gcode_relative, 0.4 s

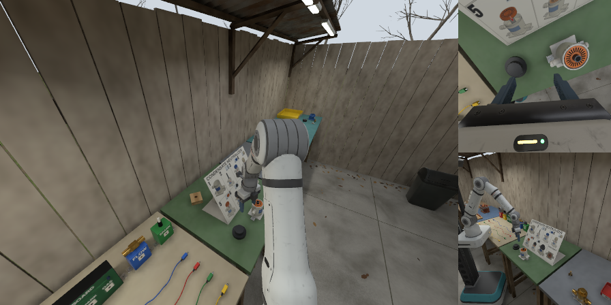R 537 -93 153, 1 0 -100, 41 -91 1, 72. Base. Camera 11 129 795, 84 -20 -51, -23 -97 0

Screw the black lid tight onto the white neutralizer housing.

G91 G1 X-30.7 Y42.2 Z-42.6 A-0.2 B0.2 C15.6 S72.1
